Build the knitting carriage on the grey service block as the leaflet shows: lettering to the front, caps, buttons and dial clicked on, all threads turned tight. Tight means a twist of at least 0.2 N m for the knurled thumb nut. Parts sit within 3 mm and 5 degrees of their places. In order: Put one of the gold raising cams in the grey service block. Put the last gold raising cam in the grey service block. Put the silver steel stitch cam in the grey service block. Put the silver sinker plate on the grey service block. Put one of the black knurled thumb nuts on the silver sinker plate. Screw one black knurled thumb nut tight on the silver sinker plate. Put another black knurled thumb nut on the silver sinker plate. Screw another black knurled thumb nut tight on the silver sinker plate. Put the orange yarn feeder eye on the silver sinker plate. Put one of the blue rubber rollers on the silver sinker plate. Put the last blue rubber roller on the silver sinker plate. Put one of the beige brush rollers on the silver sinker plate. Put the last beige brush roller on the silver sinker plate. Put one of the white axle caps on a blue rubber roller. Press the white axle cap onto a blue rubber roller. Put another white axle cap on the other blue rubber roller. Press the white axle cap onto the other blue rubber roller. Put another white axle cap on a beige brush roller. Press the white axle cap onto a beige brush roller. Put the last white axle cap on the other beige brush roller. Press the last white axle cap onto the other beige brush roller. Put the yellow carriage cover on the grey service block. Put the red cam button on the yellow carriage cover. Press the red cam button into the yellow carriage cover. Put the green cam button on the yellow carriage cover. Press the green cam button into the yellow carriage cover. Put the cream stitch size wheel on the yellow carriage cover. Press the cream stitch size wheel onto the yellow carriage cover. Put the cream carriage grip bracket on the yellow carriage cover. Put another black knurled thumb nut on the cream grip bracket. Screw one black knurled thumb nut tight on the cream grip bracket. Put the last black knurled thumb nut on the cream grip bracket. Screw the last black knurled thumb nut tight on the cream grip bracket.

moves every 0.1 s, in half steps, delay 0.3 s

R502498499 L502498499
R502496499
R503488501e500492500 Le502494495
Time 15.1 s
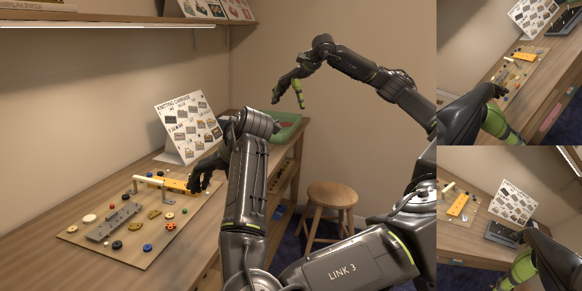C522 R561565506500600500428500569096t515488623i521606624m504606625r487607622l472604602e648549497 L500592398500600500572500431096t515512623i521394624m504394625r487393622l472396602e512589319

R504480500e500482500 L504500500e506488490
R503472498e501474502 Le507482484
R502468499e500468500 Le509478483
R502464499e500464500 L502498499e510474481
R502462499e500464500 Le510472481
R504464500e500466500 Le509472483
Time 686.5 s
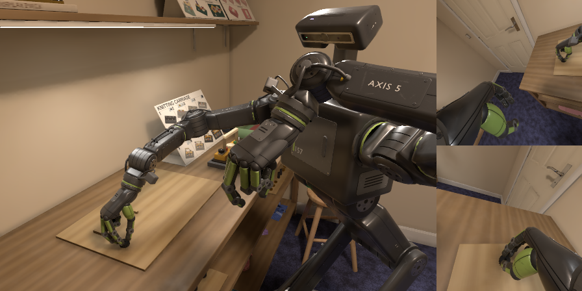C522 R433637412513598485420501440009t515532624i524553625m506559626r490540566l478539559e478581505 L515568360500600500592500540031t515477624i524431625m506430625r490460566l479461560e594530318

Rt501510497m499494497r500500497
Rt501511497i500498499m499493497r500500497l500500498
Rt501512496m499492496r500500497l500500498
R501496502
R501486502t501506498i500505501m500496498r500501500l501500500
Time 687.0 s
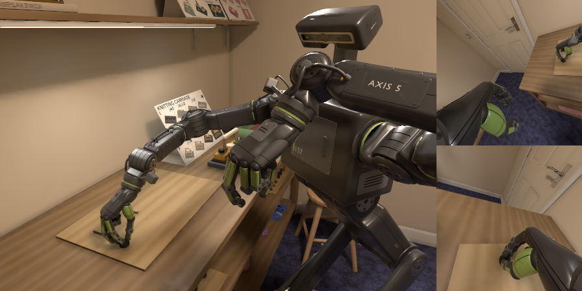C522 R433637412513598485420501440007t515533624i523550624m506560626r490540562l479539556e478581505 L515568360500600500592500540031t515477624i524431625m506430625r490460566l479461560e594530318

R502474499t500495500i501515502m500505499r500500502l500500503
R502468499t500487501i501519502m500511499r499501505
R501468502t499486501i501518501m500512499l500499503
R501478502m500508500l500500502
Rt500496500r500500502l500500502
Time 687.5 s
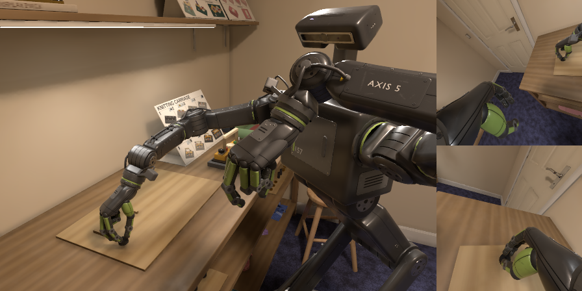C522 R433634412513598485420501440012t516533624i523559625m506562625r490540562l479539556e478580505 L515568360500600500592499540031t515477624i524431625m506430625r490460566l479461560e594530318

hold
hold
hold
R504498503
hold
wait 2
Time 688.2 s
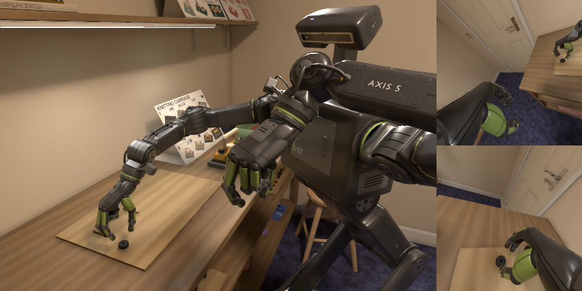C522 R433630412513598485420501440037t515521624i524573625m506573625r490541566l478539560e478579505 L515568360500600500592500540031t515477624i524431625m506430625r490460566l479461560e594530318

R509502500
R515508498
R512514500
R505518502
R501520502
R500518500
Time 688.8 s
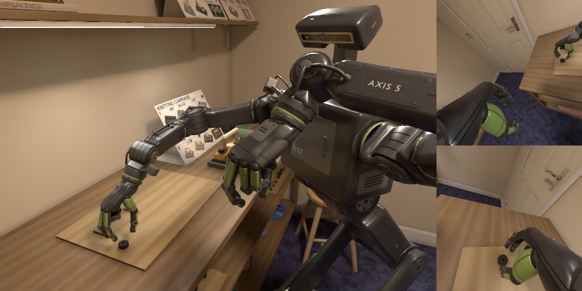C522 R434631412513598485420501440037t515521624i524573625m506573625r490541566l478539560e478579505 L515568360500600500592500540031t515477624i524431625m506430625r490460566l479461560e594530318

R500514500
R503510501
hold
hold
hold
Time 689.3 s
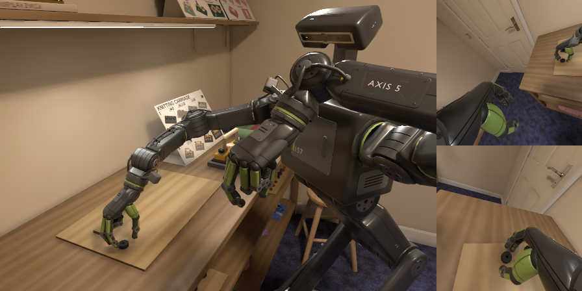C522 R435637412513598485420501440037t515521624i524573625m506573625r490541566l478539560e478582505 L515568360500600500592500540031t515477624i524431625m506430625r490460566l479461560e594530318

hold
R500500500
hold
R503500501
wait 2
R501498502
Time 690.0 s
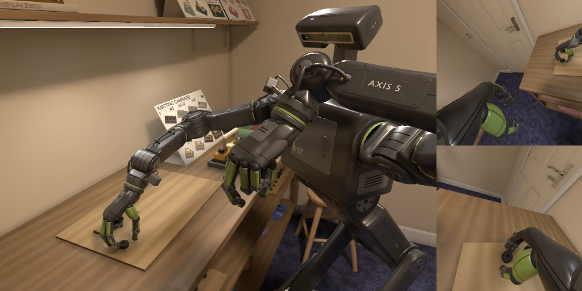C522 R435638412513598485420501440037t515521624i524573625m506573625r490541566l478539560e479582505 L515568360500600500592500540031t515477624i524431625m506430625r490460566l479461560e594530318

hold
R501500502
R501502502
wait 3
R503500501
R503502501
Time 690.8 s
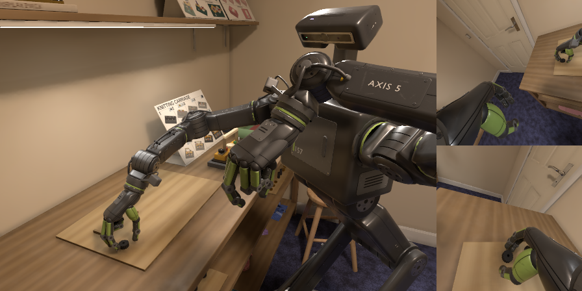C522 R435638412513598485420501440037t515521624i524573625m506573625r490541566l478539560e479583505 L515568360500600500592500540031t515477624i524431625m506430625r490460566l479461560e594530318

hold
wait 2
R501490502e497490499
R501482502
hold
R503494501
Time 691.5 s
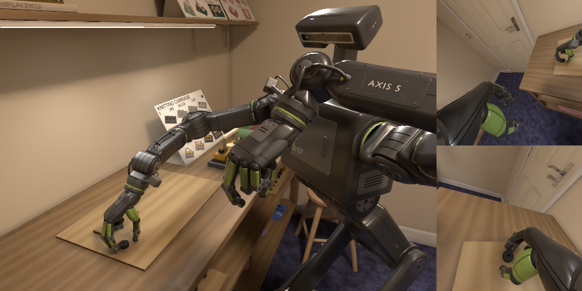C522 R435639412513598485420501440037t515521624i524573625m506573625r490541566l478539560e479583505 L515568360500600500592500540031t515477624i524431625m506430625r490460566l479461560e594530318

hold
hold
Rt500506500i500495500m500495500
hold
Rt500506500i500495500m500495500
Rt500505500i500494500m500495500
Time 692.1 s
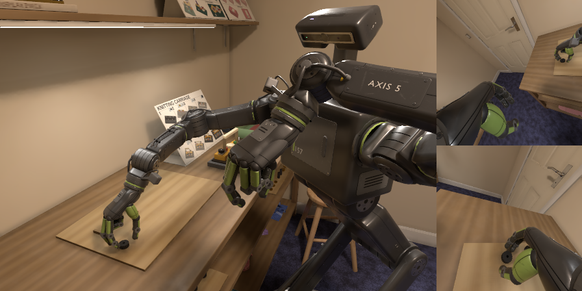C522 R435637412513598485420501440037t515521624i524573625m506573625r490541566l478539560e478581505 L515568360500600500592500540031t515477624i524431625m506430625r490460566l479461560e594530318

Rt500504500i500495500m500495500
Rt500504500i500494500m500495500
Rt500504500i500494500m500495500
Rt500504500i500494500m500495500
Rt500504500i500494500m500495500
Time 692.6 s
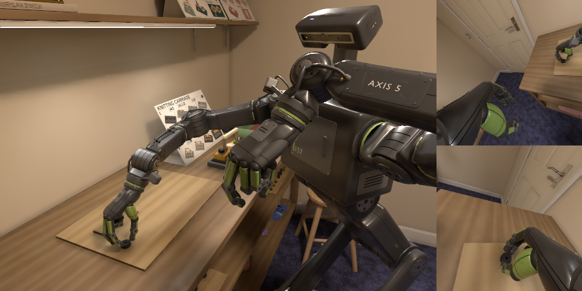C522 R435637412513598485420501440020t515529624i524564626m506564625r490541566l478539560e478581505 L515568360500600500592500540031t515477624i524431625m506430625r490460566l479461560e594530318

Rt499505500i500494500m500501500
Rt499500500i500494500m500501500
Rt500503499i499498499m500498499
Rt501507498i499498499m500494499r500500499l501500499
Rt501508497i499499498m500494498r500500497l501501498
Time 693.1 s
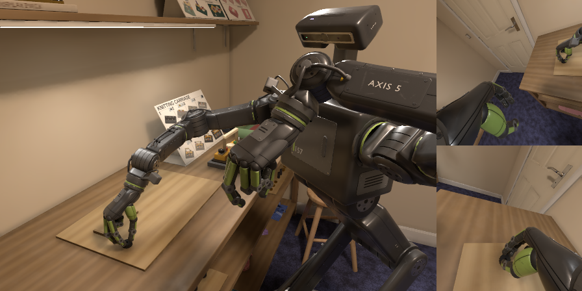C522 R435637412513598485420501440009t515534625i524555626m506561626r490541566l478539560e478581505 L515568360500600500592500540031t515477624i524431625m506430625r490460566l479461560e594530318

Rt501510497i499498499l501500497
Rt501510497m499493497r500500497
Rt501511497i500498500r500500497l500500498
Rt501512496i500498499m499492496l500500498
Rt501513496i500498499m500491496r500500497l501501498
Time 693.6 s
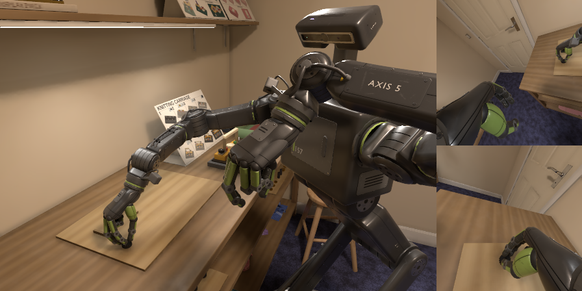C522 R435637412513598485420501440007t515534624i523551624m507561626r490541563l479539557e478581505 L515568360500600500592500540031t515477624i524431625m506430625r490460566l479461560e594530318

R501498502l500500498
R500486500t500507497i500505501m500495497r500500499l501500500
R500474500t500495500i501516503m500504499r500500503l500500502
R503466501t500486500i501522502m500510499r500500505l500500502
R502468503t500484501i501518501m500511500l500501504
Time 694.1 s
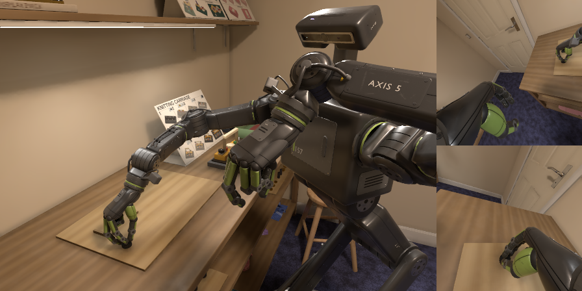C522 R435637412513598485420501440005t516535624i523549623m507562626r490541560l479540554e478581505 L515568360500600500592500540031t515477624i524431625m506430625r490460566l479461560e594530318

R501478502t500489500l500500503
Ri500504500m500503500r500500502l500500502
hold
Rl500499501
hold
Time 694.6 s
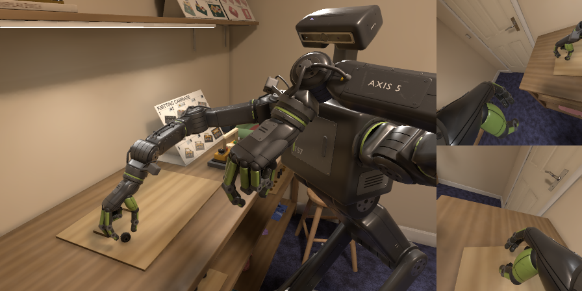C522 R435630412513598485420501440036t515521624i524572625m507573626r490540565l478540558e478579506 L515568360500600500592500540031t515477624i524431625m506430625r490460566l479461560e594530318

hold
Rl501500500
hold
R502498499500502500500
R501498497
R501496497
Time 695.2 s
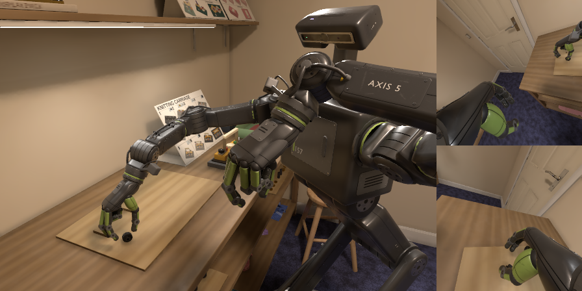C522 R435630412513598485420501440037t515520624i524573625m507573625r490540566l479539559e478579506 L515568360500600500592500540031t515477624i524431625m506430625r490460566l479461560e594530318

hold
hold
hold
R498500513
R496500525
R496500530
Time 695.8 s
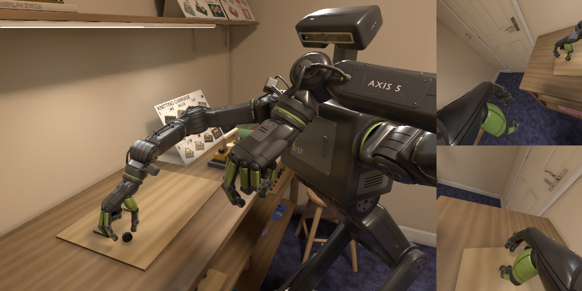C522 R435630412513598485419501441037t515520624i524573625m507573625r490540566l479539559e478579505 L515568360500600500592500540031t515477624i524431625m506430625r490460566l479461560e594530318

R498500529
R499500519
hold
hold
hold
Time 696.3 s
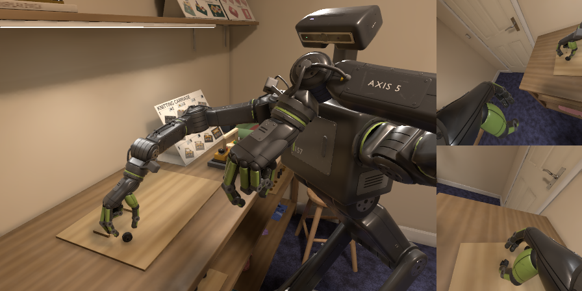C522 R434630417513598484419501441037t515520624i524573625m507573625r490540566l479539559e479579509 L515568360500600500592500540031t515477624i524431625m506430625r490460566l479461560e594530318

Rt499497501i499505501m499496498
Rt499487502i497516502m498483487
Rt500476501i496524501m499471467
Rt501472498i495526497m500476458
Ri494517496m501488464
Rt500489498m501497484
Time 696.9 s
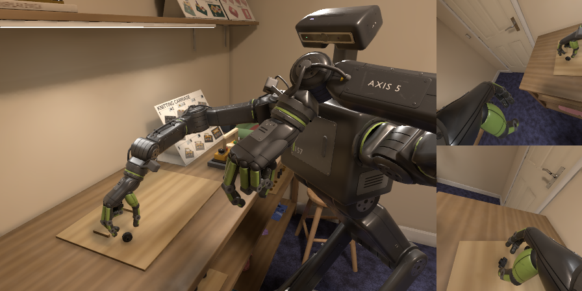C522 R434631418513598485419501441044t515513626i522583627m505562618r490540566l479539559e479579510 L515568360500600500592500540031t515477624i524431625m506430625r490460566l479461560e594530318

Rm501499494
Rm500501497
Rm500501497
hold
hold
R499502507483508491500t500504501i500498500
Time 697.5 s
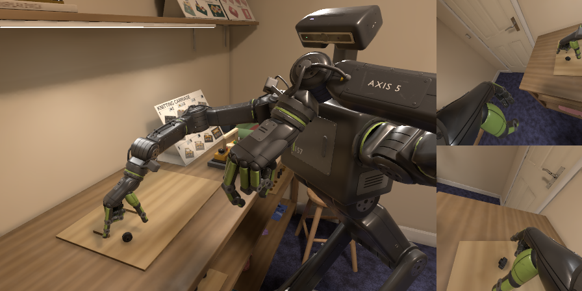C522 R434631418513598485419501441069t515488623i515602625m506543576r490540566l479539559e479579510 L515568360500600500592500540031t515477624i524431625m506430625r490460566l479461560e594530318

R498506513466518480500t500517501i500488500
R497508515460522477500i500489500e518522540
R499508514462520478500t500513500
R500504509476512486500t500512500i500491499
Rt500515500i500488500
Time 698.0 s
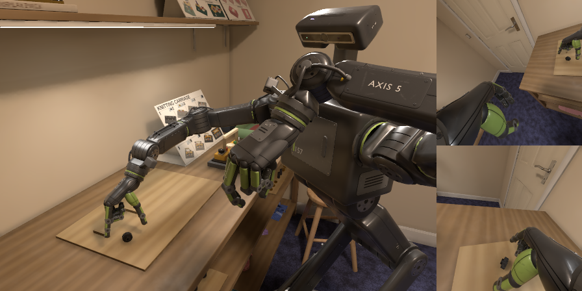C522 R434632418520593468414500448056t515498625i515594627m506544575r490540566l479539559e481581514 L515568360500600500592500540031t515477624i524431625m506430625r490460566l479461560e594530318

Rt500513500i500487500
Rt500501500i500498500
Rt500504500i500495500m500500498r500500499l500500499
Rt500501500i500496500m500500499r500499500l500500501
Rt500503500r500500501
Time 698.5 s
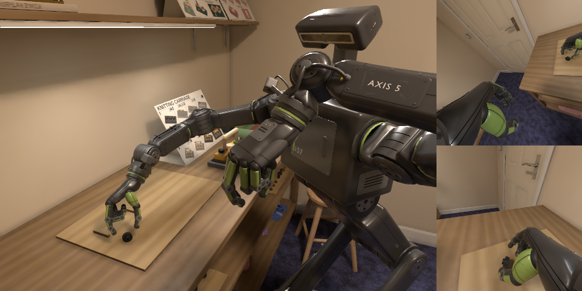C522 R433632419524585453411501455028t515518624i515578625m506544575r490540566l479539559e483584519 L515568360500600500592500540031t515477624i524431625m506430625r490460566l479461560e594530318

Rt500502500i500497500m500500501r500500501l500500501
Rt500508499i500492499m500500499r500501498l500500498
Rt500503500i500497500m500500501r500500499l500500499
Rt500499500i500501500
Rr500500501
hold
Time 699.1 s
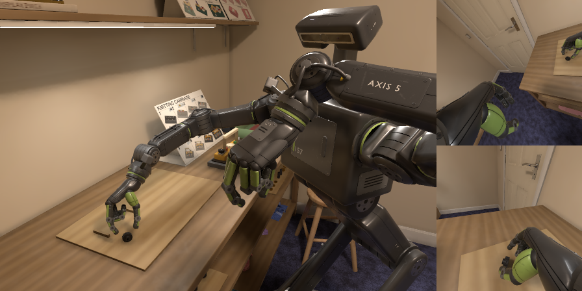C522 R433632419524585454411501455022t515521624i515572625m506543574r490540566l479539560e483584519 L515568360500600500592500540031t515477624i524431625m506430625r490460566l479461560e594530318

Rt500499500
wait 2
R500506500500496500500
R500516500500492500500
R502522499
R502524499500498500500
